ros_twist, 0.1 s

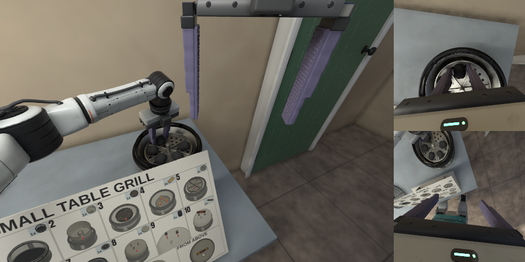R 371 -36 418, 0 0 -100, 0 -100 0, 128. L 638 209 105, 18 20 -96, 74 -68 0, 46. Base. Camera 155 9 553, 77 8 -63, 10 -99 0

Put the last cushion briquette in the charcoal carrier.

right_twist: {linear: {x: 0.000, y: 0.000, z: 0.000}, angular: {x: 0.00, y: 0.00, z: 0.00}}
right_gripper: {position: 0.128}
left_twist: {linear: {x: -0.006, y: 0.009, z: 0.115}, angular: {x: 0.00, y: 0.00, z: 0.00}}
left_gripper: {position: 0.046}
cmd_vel: {linear: {x: 0.000, y: 0.000}, angular: {z: 0.00}}
